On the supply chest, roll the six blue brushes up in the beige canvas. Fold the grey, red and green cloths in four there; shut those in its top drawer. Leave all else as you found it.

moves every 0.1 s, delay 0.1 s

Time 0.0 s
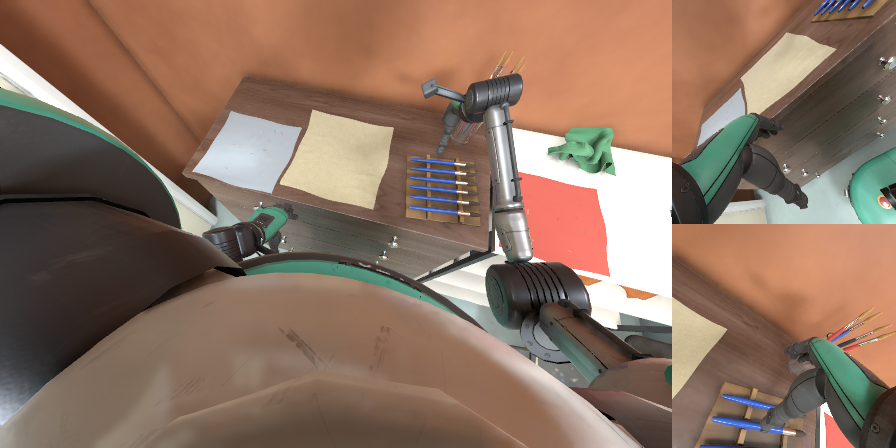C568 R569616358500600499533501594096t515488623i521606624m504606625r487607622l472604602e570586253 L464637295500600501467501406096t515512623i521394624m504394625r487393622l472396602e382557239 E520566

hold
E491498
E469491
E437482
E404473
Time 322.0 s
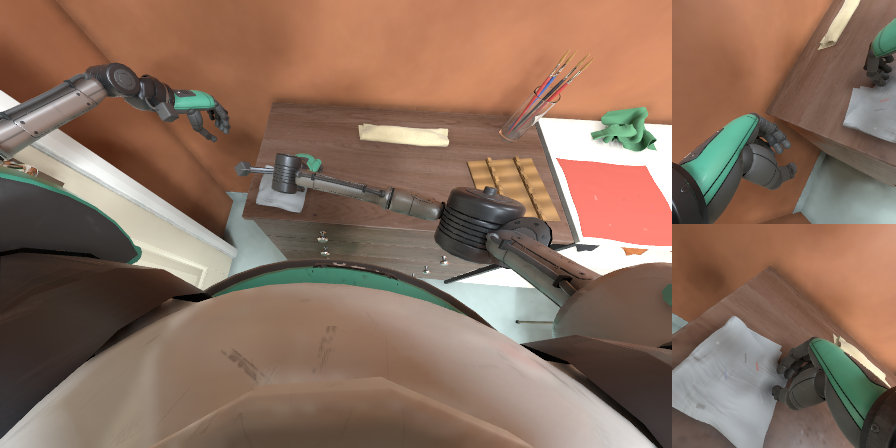C568 R474637334500600499511501599016t515531625i521563626m504562625r487562622l472564609e551576278 L418614361500600501440500420023t515472624i521434625m504434625r487435622l472432609e379549264 E509566

R501502500i500493500m500495500r500494500l500495500
Rt500506500i500493500m500495500r500494500l500495500
R501503499t500505500i500492499m500495500r500494500l500495500
Rt500505500i500491499m500494500r500494500l501495500
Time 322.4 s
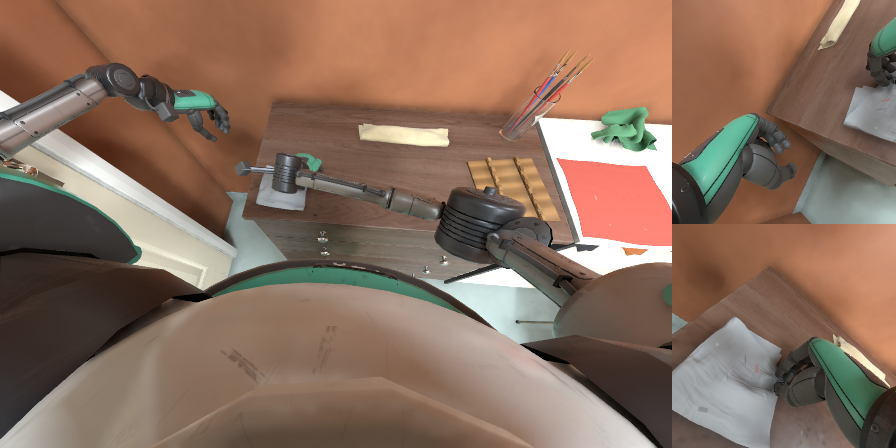C568 R474637334500600499511501599005t515536625i521557627m504557626r487555622l472557609e551576278 L418614361500600500440500420023t515472624i521434625m504434625r487435622l472432609e379549264 E509566

Rt500507500i500492498m500494500r500494500l501495500
Rt500508499m500494499l500495500
Rt500505499i499496499m500498499
Rt501510496i499495498m500497498l500498500
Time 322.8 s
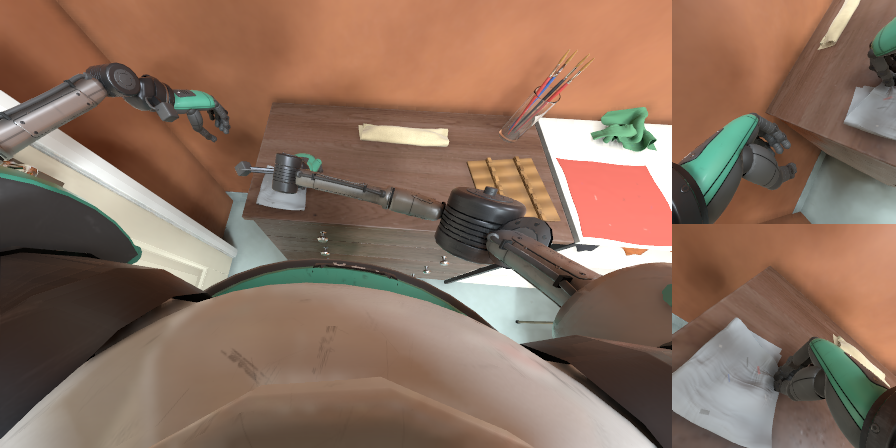C568 R474637334500600499511501599000t515539626i522549625m504551626r487548622l472551609e551576278 L418614361500600501440500420023t515472624i521434625m504434625r487435622l472432609e379549264 E509566

Rt501514495i499493497m500496498
Rt501514495
R501502500
hold
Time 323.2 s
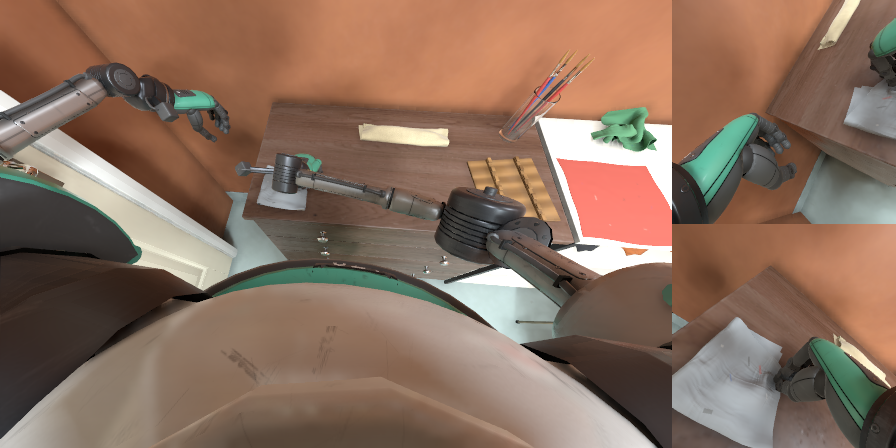C568 R474637334500600499511501599000t513540625i521546624m503550625r487547622l472549609e551576278 L418614361500600501440500420023t515472624i521434625m504434625r487435622l472432609e379549264 E509566

R501503500
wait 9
R501499500
R501496500
R500493501
R499490501501499500500
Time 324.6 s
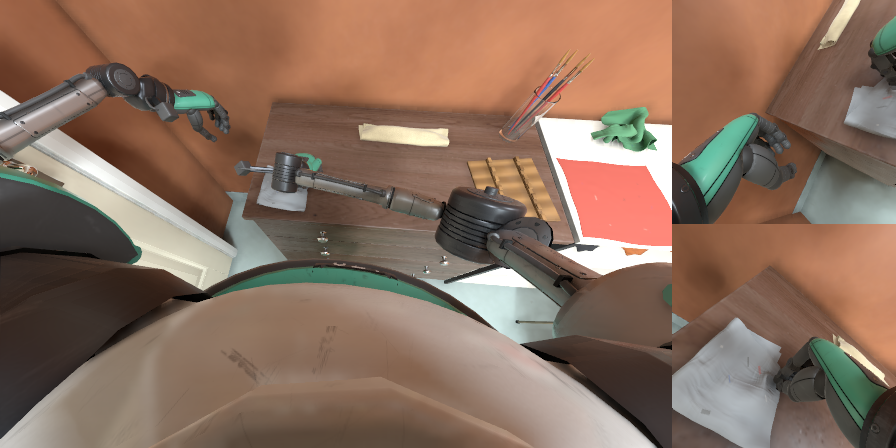C568 R474636334500600498511502599000t512541625i521546624m504549625r487547622l472549609e551576278 L418614361500600500440500420023t515472624i521434625m504434625r487435622l472432609e379549264 E509566

R499488501e503495505
R499488501500498500500t504513496e503492508
R498490502e502491508
R497491502500497500500e501491507
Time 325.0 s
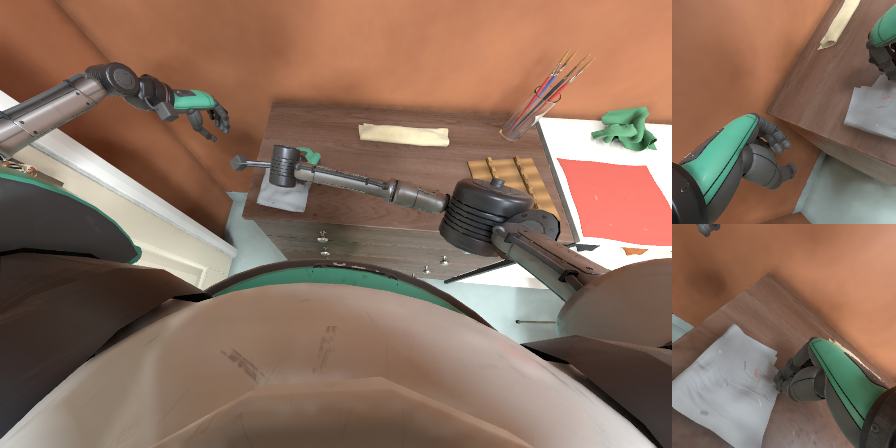C568 R474631334500600499509501600000t512541625i521546624m504549625r487547622l472549609e552574280 L418614361500600500440500420023t515472624i521434625m504434625r487435622l472432609e379549264 E509566

R496492503500496500500t503503499i500504501m500501500r500504500l500504500e500493506
R495492504500496500500
R494493504500495500500
R493493505500495500500t503505499
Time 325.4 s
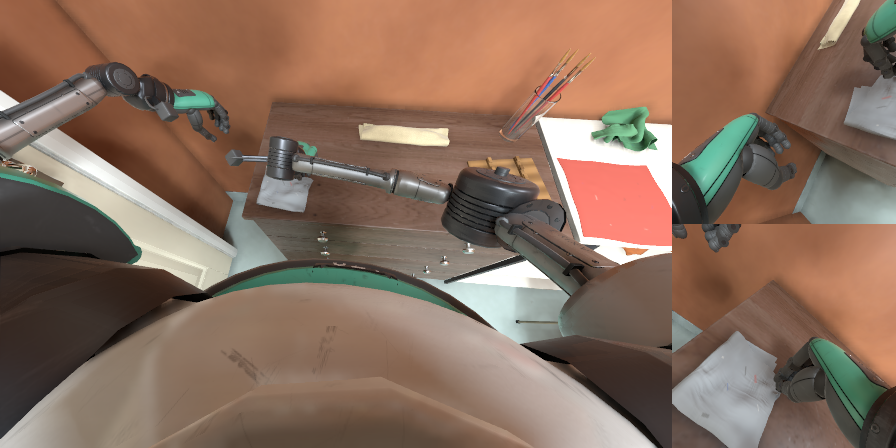C568 R472628336500600499503501600000t512540625i521548625m503550625r487551622l472552609e552571283 L418614361500600500440500420023t515472624i521434625m504434625r487435622l472432609e379548264 E509566

R492495506500496500500
R492497506500495500500
R491498505500495500500t502504499m501499500
R490499505501495501500
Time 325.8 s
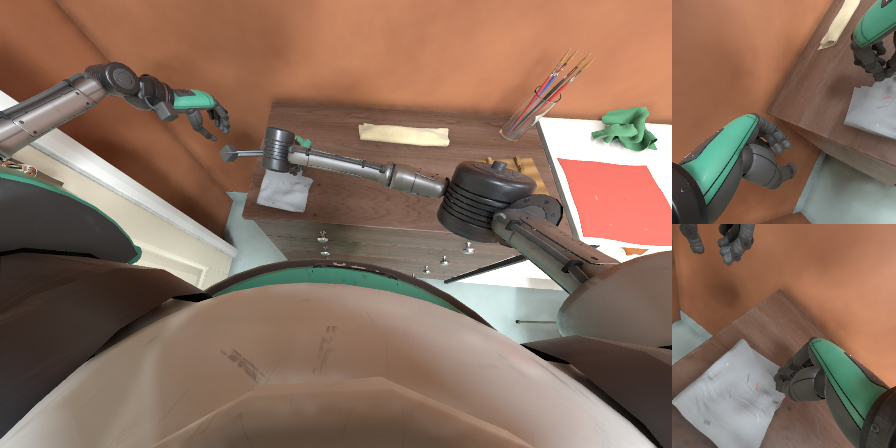C568 R469626338501600499496501600000t512540625i521548625m504550625r487551622l472553609e550569284 L418614361500600500440500420023t515472624i521434625m504434625r487435622l472432609e379548264 E509566

R488500506501496500500
R487500506501496500500t502503499i501503501
R491501504500496500500
R496503503500496500500
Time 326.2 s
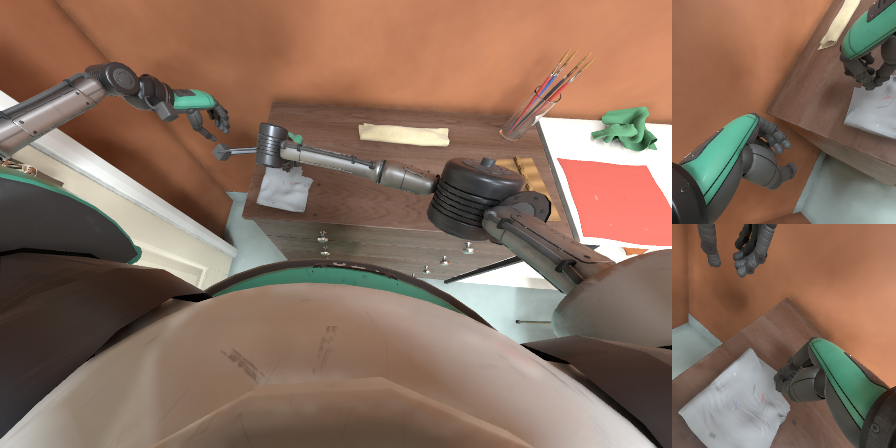C568 R463626341501600500489500599000t513540625i521548625m504550626r487551622l472553609e546568284 L418614361500600500440500420023t515472624i521434625m504434625r487435622l472432609e379548264 E509566

R502505502i500502500
R506508500501499501500
R508511500500499501500
R508511500500499500500
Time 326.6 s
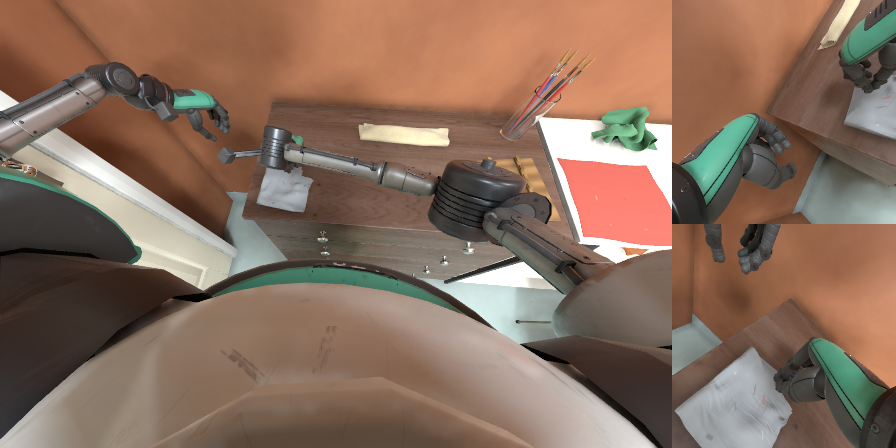C568 R464629341500600500486500599000t513540625i521548625m504550626r487551622l472553609e546568284 L418614361500600500440500420023t515472624i521434625m504434625r487435622l472432609e379548264 E509566

R508510500
R507508500500499500500
R506507499e505499501
R505506499499500500500
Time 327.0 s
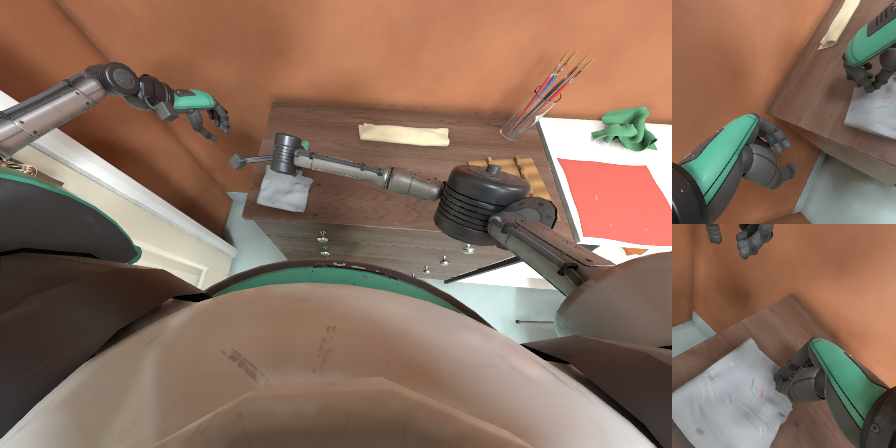C568 R468634341500600500485500599000t513540625i521548625m504550626r487551622l472553609e550570283 L418614361500600500440500420023t515472624i521434625m504434625r487435622l472432609e379548264 E509566

R504504500
R503503500i501503501
hold
hold
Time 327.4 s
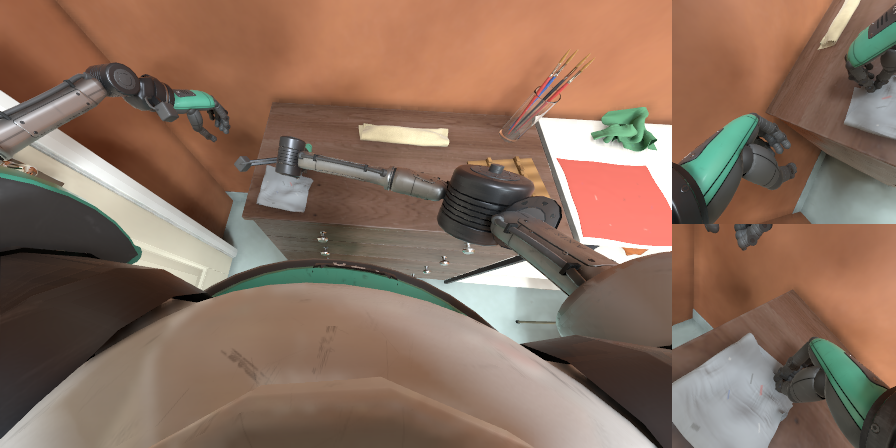C568 R469635341500600499485501599000t513540625i521549625m504550626r487551622l472553609e550570283 L418614361500600500440500420023t515472624i521434625m504434625r487435622l472432609e379549264 E509566

Ri500502500
hold
hold
hold
hold
Rt501503499
hold
hold
hold
hold
hold
R501500500
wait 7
Ri501503501
hold
hold
Ri500502500
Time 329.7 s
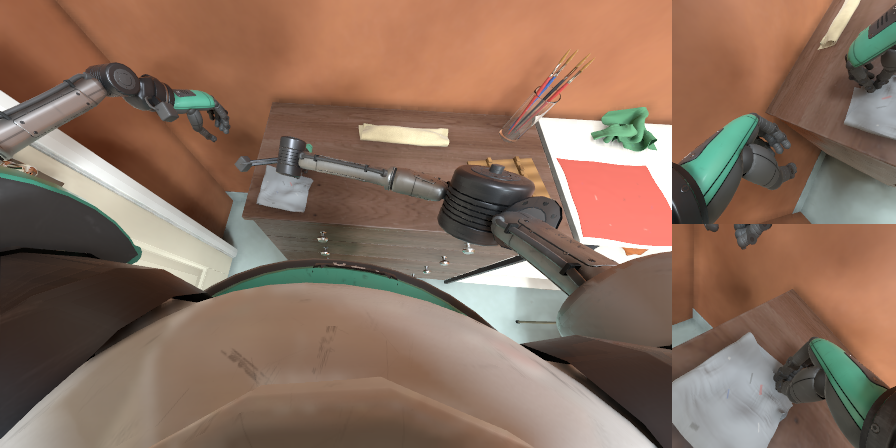C568 R469635341500600499485501599000t513540624i522549625m504550626r487551622l472553609e550570283 L418614361500600500440500420023t515472624i521434625m504434625r487435622l472432609e379549264 E509566

R500499499i501502500m500500499
R500496499500502500500t501496500i501509501m499507500r500507500l499507501
R501493499500503500500t501485500i501519502m499519502r500515501l499516501
R502491497500504500500t501478500i501521501m500520501r500518500l500520500
R503491496500505500500i500519499m501513499r501511499l501515499
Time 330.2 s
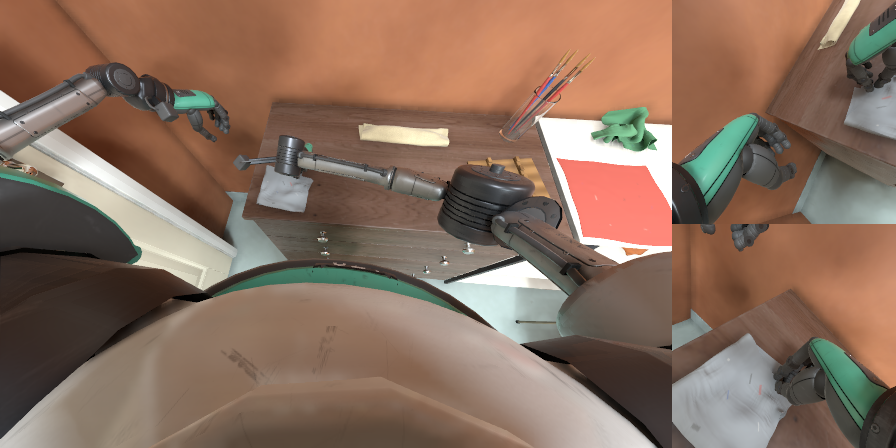C568 R469634341500600499487501599006t514536625i523556627m504558626r487558622l471560610e550570283 L418614361500600500440500420023t515472624i521434625m504434625r487435622l472432609e379549264 E509566

R503493496499506500500i499512499m500508499r500510499l501509499
R503496495499506500500t500497500i499506499
R503498494500505500500t501500500m500503500
R504498494500505500500
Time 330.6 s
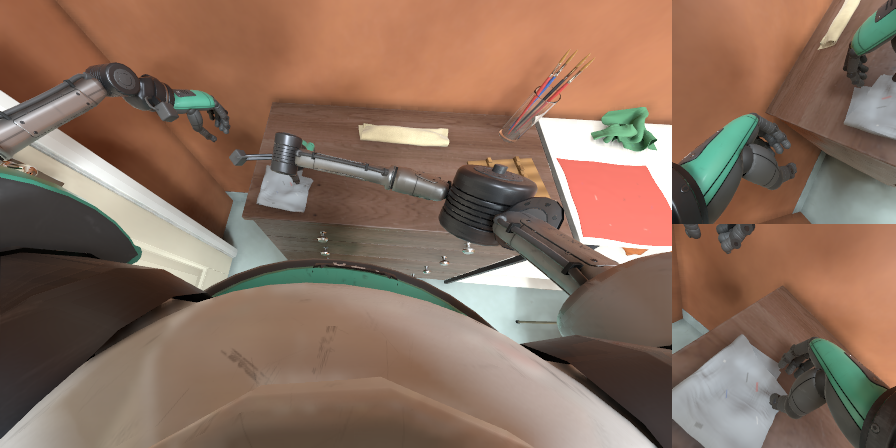C568 R471631339500600499496501600041t514518624i522575626m504573625r487573622l472576609e551570283 L418614361500600500440500420023t515472624i521434625m504434625r487435622l472432609e379549264 E509566

R504499493500506500500t501501500i499499500
R505499492500506500500
R505499491500506500500
R505500491499506500500
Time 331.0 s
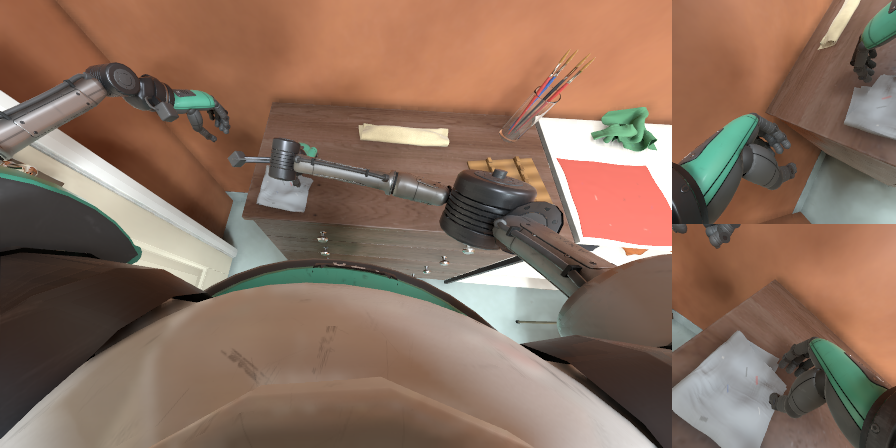C568 R473630336500600499505501600040t515519624i521574626m504574625r487575622l472576609e552572282 L418614361500600500440500420023t515472624i521434625m504434625r487435622l472432609e379549264 E509566

R504500491499505500500
R504500491500504500500
R503499492500504500500
R502500494
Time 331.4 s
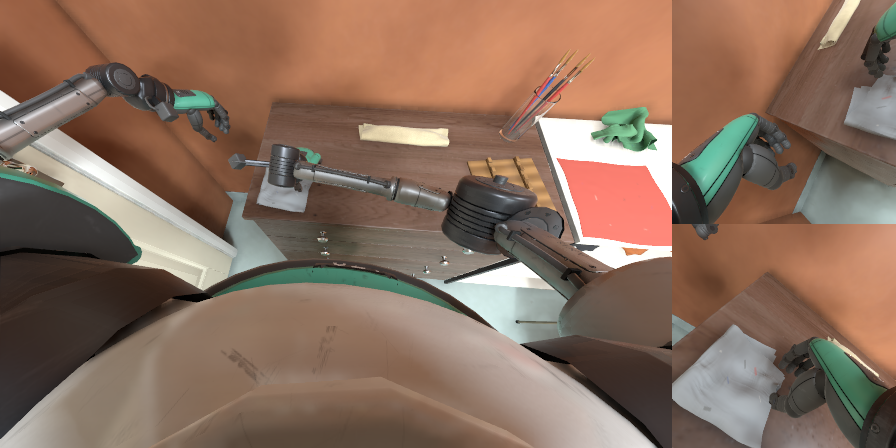C568 R474630332499600498512502599040t515519624i521574626m504574625r487575622l472576609e553573281 L418614361500600500440500420023t515472624i521434625m504434625r487435622l472432609e379549264 E509566

R501500497
R501500499
hold
hold
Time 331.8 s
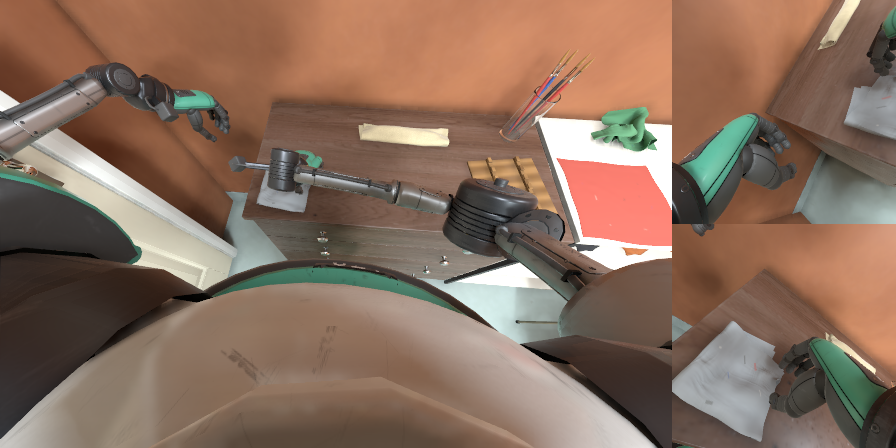C568 R475630331499600498514502599040t515519624i521574626m504574625r487575622l472576609e554574280 L418614361500600500440500420023t515472624i521434625m504434625r487435622l472432609e379549264 E509566

R500504500500501500500
R499508500
R499510500
R499510500
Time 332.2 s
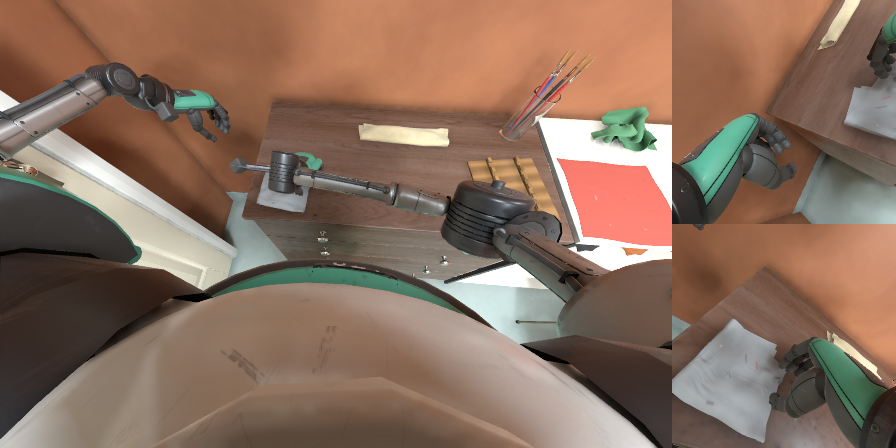C568 R475633331499600498515502599040t515519624i521574626m504574625r487575622l472576609e553574280 L418614361500600500440500420023t515472624i521434625m504434625r487435622l472432609e379549264 E509566

R499510500e497500501
R499509500
R500505501501500499500
hold
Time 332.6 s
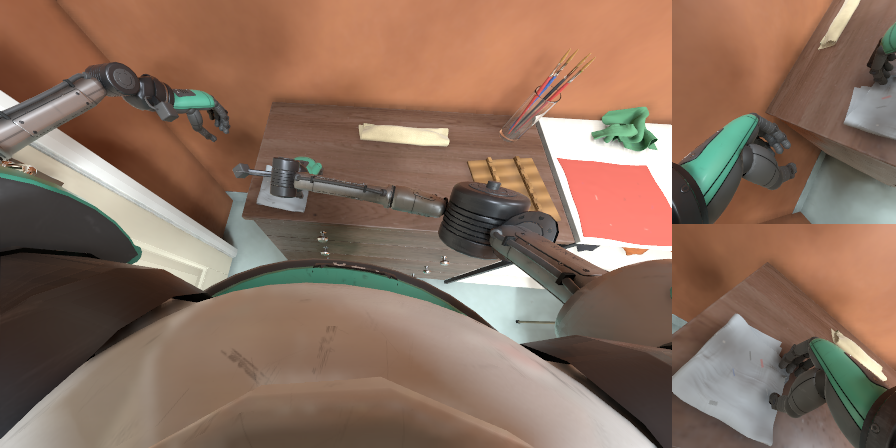C568 R474637331500600499515501599040t515519624i521574626m504574625r487575622l472576609e552575279 L418614361500600500440500420023t515472624i521434625m504434625r487435622l472432609e379548264 E509566

R501500500500500500500
Ri500501500
hold
R500502500
R500503500
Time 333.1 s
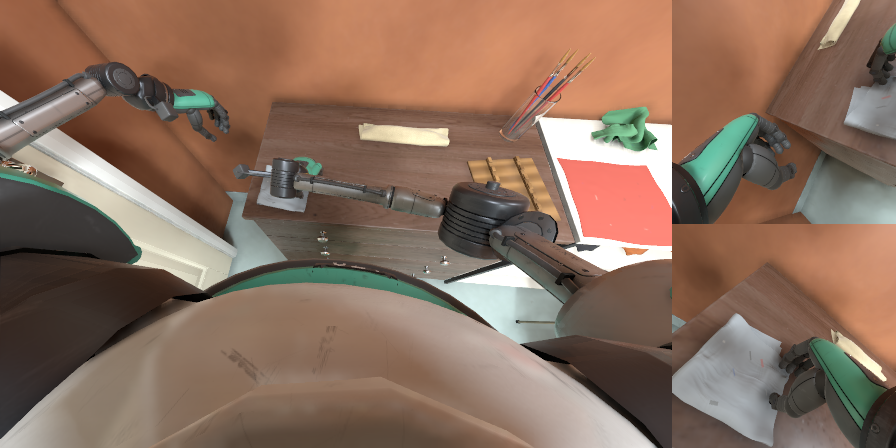C568 R474637331500600499515501599040t515519624i521574626m504574625r487575622l472576609e552575279 L418614361500600500440500420023t515472624i521434625m504434625r487435622l472432609e379548264 E509566

R501504499
hold
hold
hold
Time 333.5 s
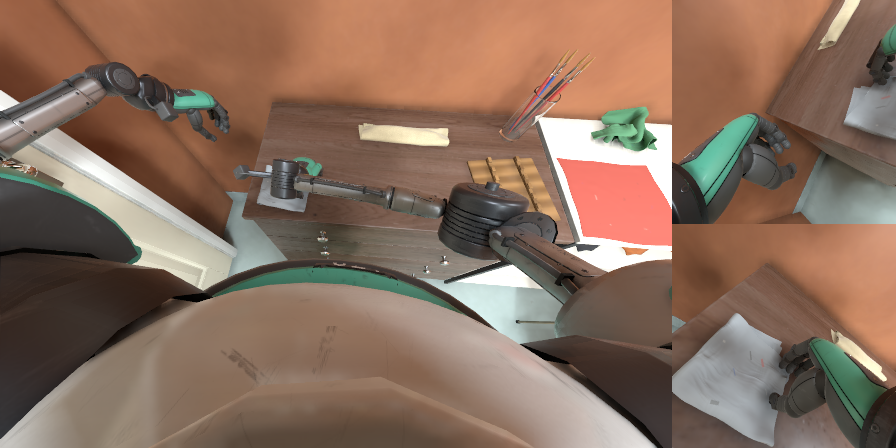C568 R474637331500600499515501599040t515519624i521574625m504574625r487575622l472576609e552575279 L418614361500600501440500420023t515472624i521434625m504434625r487435622l472432609e379548264 E509566

hold
R501503500
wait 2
Rt500505500i500495500m500495500r500495500l500495500
hold
Rt500505500i500495500m500495500r500495500l500495500
R500504499t500505500i500495500m500495500r500495500l500495500
